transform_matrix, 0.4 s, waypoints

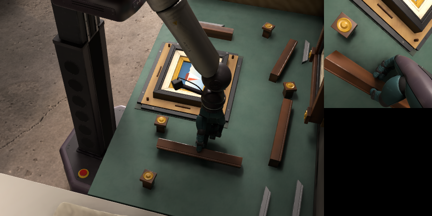R 459 -298 41, 9 -68 -72, -9 72 -69, 26, tips 15 27 124, 23 67 125, 6 70 126, -10 43 56, -22 42 51. Base. Camera 630 -1013 1043, -25 61 -75, 93 38 0
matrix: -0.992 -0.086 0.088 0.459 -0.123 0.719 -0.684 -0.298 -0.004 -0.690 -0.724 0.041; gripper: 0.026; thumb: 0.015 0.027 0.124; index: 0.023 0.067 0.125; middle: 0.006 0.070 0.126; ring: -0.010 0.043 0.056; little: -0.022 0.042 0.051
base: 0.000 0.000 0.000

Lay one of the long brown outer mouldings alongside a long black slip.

matrix: -0.992 -0.087 0.088 0.459 -0.123 0.718 -0.685 -0.297 -0.004 -0.691 -0.723 0.032; gripper: 0.012; thumb: 0.015 0.032 0.123; index: 0.023 0.065 0.124; middle: 0.006 0.067 0.125; little: -0.021 0.041 0.052
